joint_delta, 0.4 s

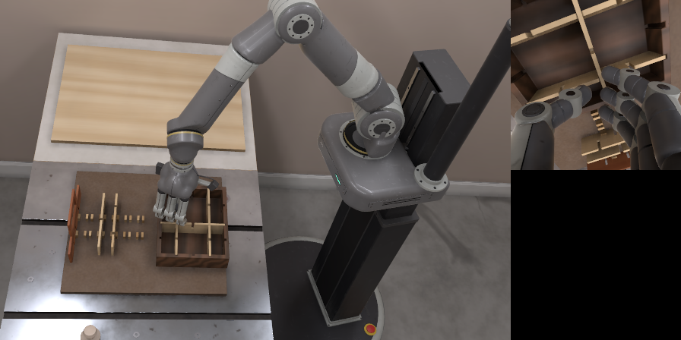R joints 14 39 12 113 -12 30 -65, 563 -10 971, 4 9 -99, 56 82 10, 11, tips 0 -18 176, 30 16 178, 0 16 178, -30 16 178. Torso joints 912. Base. Camera 855 967 2384, -30 -58 -76, -95 28 16

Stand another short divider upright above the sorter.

R442545404387567547706499t500500500i500500500m500500500r500499500 B500500500
